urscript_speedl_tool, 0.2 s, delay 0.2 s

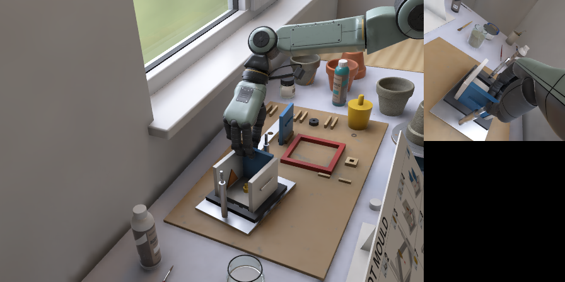R 51 604 874, 1 100 -2, -56 -1 -83, 7, tips 20 41 148, 30 68 149, 8 66 149, -13 52 67. Camera 1478, -4 55 84, 100 7 0

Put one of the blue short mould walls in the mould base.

speedl(in_tool([-0.002, 0.000, 0.004, 0.00, 0.00, 0.00]), a=5)
rq_move(255)
set_thumb([0.000, 0.000, 0.000])
set_index([0.000, 0.000, 0.000])
set_middle([0.003, -0.002, -0.005])
set_ring([0.000, 0.000, 0.000])
